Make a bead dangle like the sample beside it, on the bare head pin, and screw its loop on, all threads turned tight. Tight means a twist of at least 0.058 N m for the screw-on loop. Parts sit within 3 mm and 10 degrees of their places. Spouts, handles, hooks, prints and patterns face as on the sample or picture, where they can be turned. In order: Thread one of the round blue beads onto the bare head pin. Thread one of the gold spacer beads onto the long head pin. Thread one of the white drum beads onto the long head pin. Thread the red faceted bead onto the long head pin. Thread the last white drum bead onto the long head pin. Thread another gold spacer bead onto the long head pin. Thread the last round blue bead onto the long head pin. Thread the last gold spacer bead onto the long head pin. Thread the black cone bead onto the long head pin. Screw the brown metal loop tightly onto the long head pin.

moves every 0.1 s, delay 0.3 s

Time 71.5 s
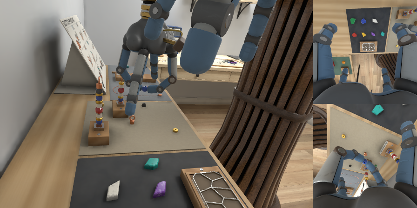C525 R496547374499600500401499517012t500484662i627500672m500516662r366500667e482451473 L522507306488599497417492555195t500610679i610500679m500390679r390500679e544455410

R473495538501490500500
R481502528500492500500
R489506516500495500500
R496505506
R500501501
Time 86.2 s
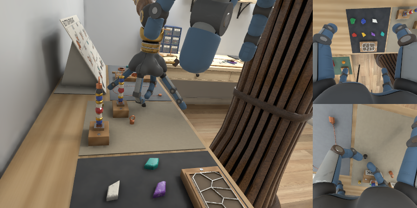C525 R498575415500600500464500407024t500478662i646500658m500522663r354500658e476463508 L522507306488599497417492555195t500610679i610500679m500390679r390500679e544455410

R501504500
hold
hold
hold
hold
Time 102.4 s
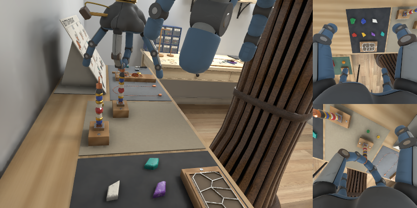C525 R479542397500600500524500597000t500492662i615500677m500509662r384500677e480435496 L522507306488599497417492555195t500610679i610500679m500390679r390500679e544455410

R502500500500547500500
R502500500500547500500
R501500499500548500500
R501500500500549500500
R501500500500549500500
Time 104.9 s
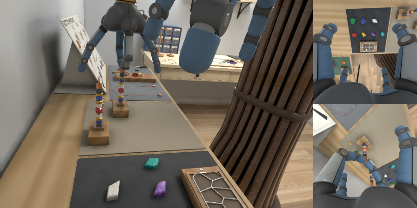C525 R479542397500600500534500406002t500490662i615500677m500511662r384500677e485421489 L522507306488599497417492555195t500610679i610500679m500390679r390500679e544455410

R502497499t500501500i512500491r486500490
R502493499i509500493r490500492
R501489500500497500500i505500496
R501487501500490500500t500501500r497500497e497505504
R502489500500482500500e492517508
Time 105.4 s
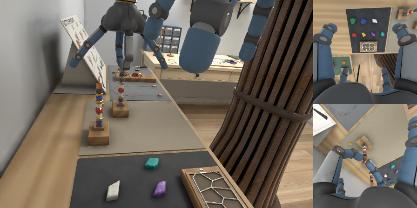C525 R479542397500600500535500406017t500480663i641500662m500517663r361500663e485420489 L522507306488599497417492555195t500610679i610500679m500390679r390500679e544455410

R501495500500475500500e490524508
R501499500500469500500e492521505
R501499500500460501500
R502499499500454501500
R502499499500452500500
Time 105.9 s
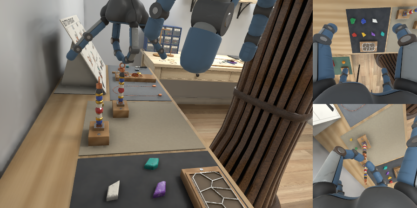C525 R479537397500600500557500418014t500483663i646500658m500517663r355500658e483424493 L522507306488599497417492555195t500610679i610500679m500390679r390500679e544455410

R502499500500451500500
R501500500500451501500
R501500500500452501500
R502499500500452500500
R502499500500452500500
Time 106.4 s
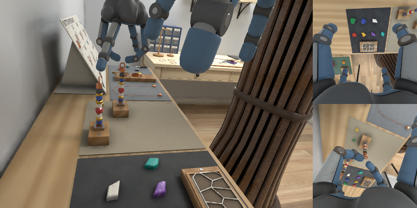C525 R479537397500600500599500489014t500483663i646500658m500517663r354500657e481431496 L522507306488599497417492555195t500610679i610500679m500390679r390500679e544455410

R502499500500452500500
R501499500500453500500
R501499499500454500500
R502500499500454501500
R502499500500454501500
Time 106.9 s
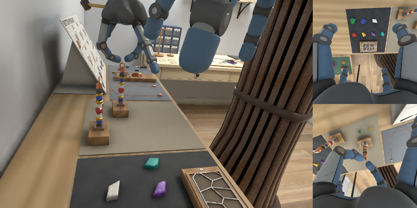C525 R479537398500600500568500573014t500483663i646500658m500517663r354500657e479436498 L522507306488599497417492555195t500610679i610500679m500390679r390500679e544455410

R502499500500454500500
R501499500500454500500
R501499500500454500500
R502499500500454500500
R502499499500454500500
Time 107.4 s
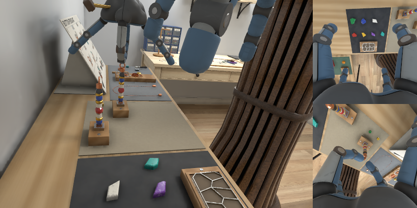C525 R479537397500600500487500599014t500483663i646500658m500517663r354500657e478441499 L522507306488599497417492555195t500610679i610500679m500390679r390500679e544455410

R501499500500454500500
R501499500500454500500
R501499500500454500500
R502499500500453500500
R502500500500453500500
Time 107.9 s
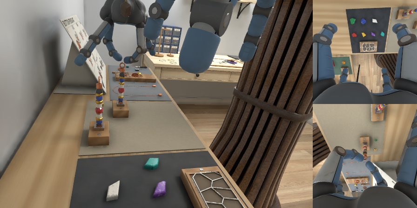C525 R479537397500600500415500552014t500483663i646500658m500517663r354500657e477445500 L522507306488599497417492555195t500610679i610500679m500390679r390500679e544455410

R502500500500454500500
R501499499500454501500
R501499499500454501500
R502499500500454500500
R502499500500456500500
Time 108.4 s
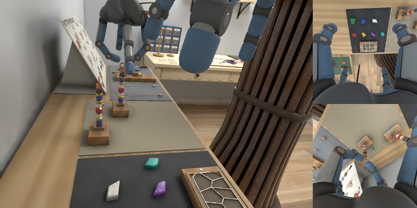C525 R479537397500600500406500466014t500483663i646500658m500517663r354500657e477448500 L522507306488599497417492555195t500610679i610500679m500390679r390500679e544455410

R502499500500461500500
R502500499500468500500
R501505499500475500500
R501509500500482501500
R501509500500491501500
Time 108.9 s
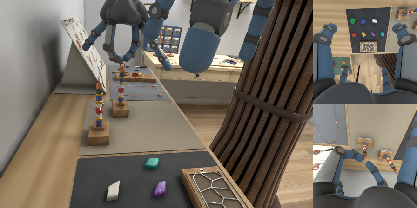C525 R479537397500600500462500407014t500483663i646500658m500517663r354500657e477450501 L522507306488599497417492555195t500610679i610500679m500390679r390500679e544455410

R502507500
R502504500500500500500
hold
hold
hold
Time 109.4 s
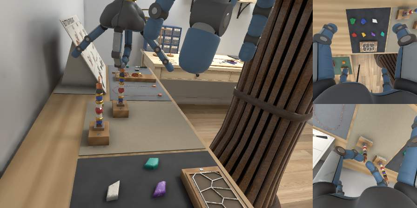C525 R479541397500600500490500401014t500483663i646500658m500517663r354500657e476453501 L522507306488599497417492555195t500610679i610500679m500390679r390500679e544455410

hold
hold
R502498500
hold
R502499500
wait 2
Rt500503500m500496500
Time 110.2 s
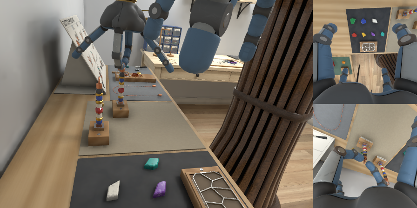C525 R479541398500600500490500401014t500483663i646500658m500517663r354500657e476453501 L522507306488599497417492555195t500610679i610500679m500390679r390500679e544455410

Rt500505500m500495500
Rt500505500m500495500
Rt500505500m500494499
Rt500505500m500494499
Rt500500499m500499499
Rt500502497i497500502m500496496r502500502
Rt500504495i493500506m500492493r506500505
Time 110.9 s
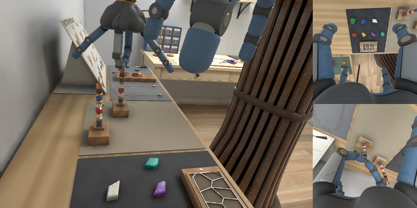C525 R479541398500600500490500401003t500489663i646500658m500511663r354500657e476453501 L522507306488599497417492555195t500610679i610500679m500390679r390500679e544455410

R502499500500501500500t500506495i492500506m500491492r508500506
R501500500500505500500i492500506m500492494r508500506
R501501500500511500500t500505497i492500506r508500506
R501501500500521500500i492500505r508500505
R501500500500530500500i492500505r508500505
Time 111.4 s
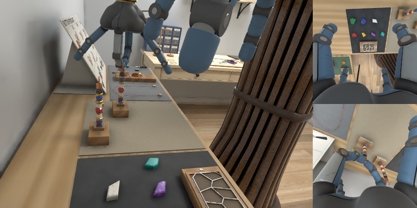C525 R479542398500600500488500401000t500491661i639500663m500508661r361500662e476453501 L522507306488599497417492555195t500610679i610500679m500390679r390500679e544455410

R501499500500538500500i492500505r508500505
R502499500500543500500t500505496i492500505m500492495r507500504
R502499500501546500500i492500505r507500504
R502499500501546500500i491500504r507500504
R502499500500546500500t500506496i492500504
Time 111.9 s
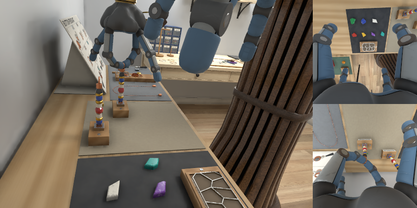C525 R479542398500600500439500421000t500491661i627500671m500508661r372500670e476453501 L522507306488599497417492555195t500610679i610500679m500390679r390500679e544455410

R501499500499546500500r505500503
R501499500500546500500r506500503
R501499500500546500500
R502500499500546500500
R502500500500546500500
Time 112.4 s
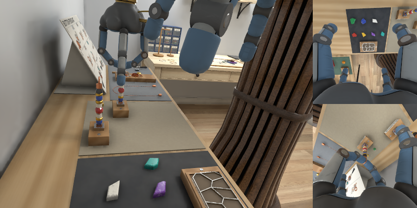C525 R479542398500600500400500496000t500491662i616500677m500508661r381500675e477451500 L522507306488599497417492555195t500610679i610500679m500390679r390500679e544455410

R502499500500546500500
R501499500500545500500e500502497
R501499500500545500500
R502499500500546500500
R502499500500547500500
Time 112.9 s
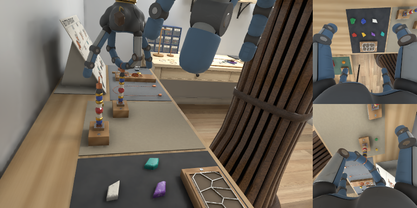C525 R479542398500600500434500575000t500491662i616500677m500508661r384500677e477448500 L522507306488599497417492555195t500610679i610500679m500390679r390500679e544455410

R502499499500548500500
R501499499500548500500
R501499500500548500500
R502499500500548500500
R502499500500548500500
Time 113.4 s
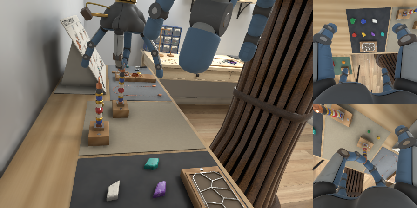C525 R479542397500600500517500599000t500491662i616500677m500508661r384500677e477446499 L522507306488599497417492555195t500610679i610500679m500390679r390500679e544455410

R502499499500548500500
R502499500501548500500
R502499500501548500500
R501499499500548500500
R501499499500548500500e500500497
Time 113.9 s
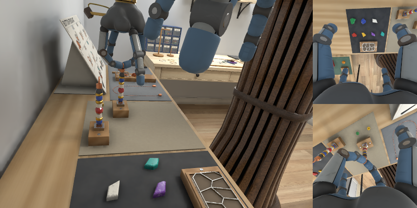C525 R479542398500600500589500546000t500491662i616500677m500508661r384500677e478442499 L522507306488599497417492555195t500610679i610500679m500390679r390500679e544455410

R501499500500548500500
R502499500500548500500t500507494m500492495
R502499500500548500500
R502499500500547500500
R501499500501542500500
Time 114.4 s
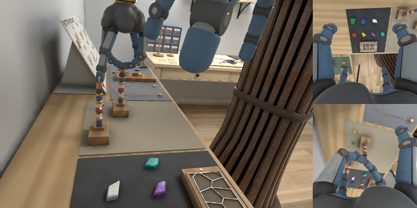C525 R479542398500600500591500458000t500491662i616500677m500508662r385500677e479439497 L522507306488599497417492555195t500610679i610500679m500390679r390500679e544454410

R501499500500534500500
R501499500500520500500
R502499500
hold
hold
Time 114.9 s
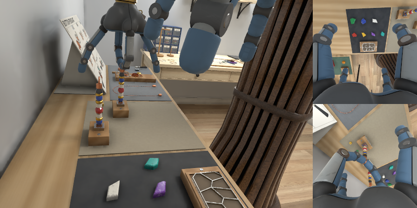C525 R479542398500600500536500407000t500491662i616500677m500508662r385500677e480434496 L522507306488599497417492555195t500610679i610500679m500390679r390500679e544454410

Rt500506495m501494496
Rt500502499m500498499
Rt500499500m500501500
hold
Rt500498500m500502500
Rt500497500m500503500
Rt500494500i504500498m500507500r496500498
Ri516500491r485500492
Ri520500489m500505501r483500491
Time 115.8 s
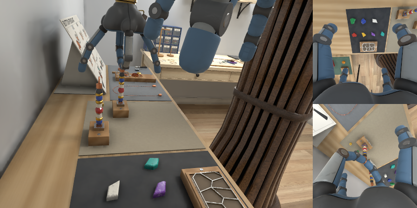C525 R479542398500600500535500406000t500490662i616500677m500509662r385500677e480434495 L522507306488599497417492555195t500610679i610500679m500390679r390500679e544454410

Rt500499501i520500488r479500487
Rt500499501i515500489r483500488
R501495500i510500492r488500491
R501491500r493500494
R502488500500493500500
